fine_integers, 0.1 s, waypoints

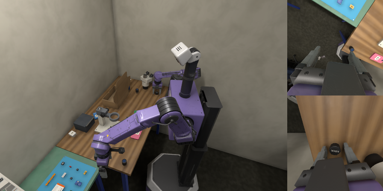R 196 -540 15, 0 0 -100, 100 -10 0, 56. L 470 380 227, 0 0 -100, 0 -100 0, 94. Base. Camera 262 822 1084, 4 -77 -63, -100 -6 2
19573,-54015,1472,-23277,-21066,-79,5574,47008,37987,22721,-31413,-4,-5,9400,0,0,0

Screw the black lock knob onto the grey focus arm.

19566,-54013,1486,-23295,-21080,29,2374,47059,37992,22714,-31413,-8,-6,9400,11,0,2
